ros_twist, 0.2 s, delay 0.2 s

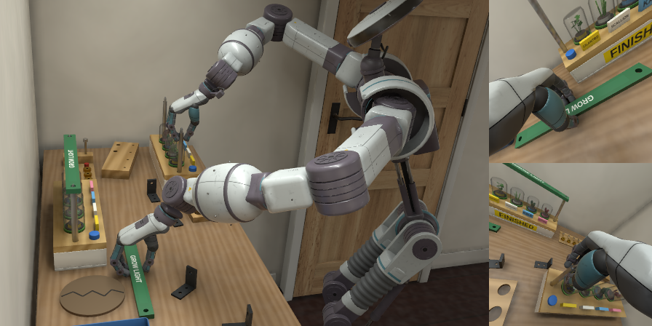R 707 -5 1075, 2 0 -100, 99 17 2, 10, tips 21 43 153, 34 76 155, 9 71 154. L 701 514 881, 0 0 -100, -90 -43 0, 33, tips 21 -31 154, 33 -85 155, 9 -85 155. Base. Camera 327 1684 1732, 8 -92 -39, -99 -13 9

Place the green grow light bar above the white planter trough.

right_twist: {linear: {x: 0.000, y: -0.001, z: 0.114}, angular: {x: 0.00, y: 0.00, z: 0.00}}
right_gripper: {position: 0.025}
right_thumb: {thumb_x: 0.000, thumb_y: -0.015, thumb_z: 0.000}
right_index: {index_x: -0.003, index_y: 0.009, index_z: 0.000}
right_middle: {middle_x: 0.000, middle_y: 0.016, middle_z: 0.000}
left_twist: {linear: {x: 0.000, y: 0.000, z: 0.000}, angular: {x: 0.00, y: 0.00, z: 0.00}}
left_gripper: {position: 0.018}
left_thumb: {thumb_x: 0.000, thumb_y: -0.031, thumb_z: -0.008}
left_index: {index_x: -0.003, index_y: 0.015, index_z: -0.006}
left_middle: {middle_x: 0.002, middle_y: 0.015, middle_z: -0.011}
cmd_vel: {linear: {x: 0.000, y: 0.000}, angular: {z: 0.00}}
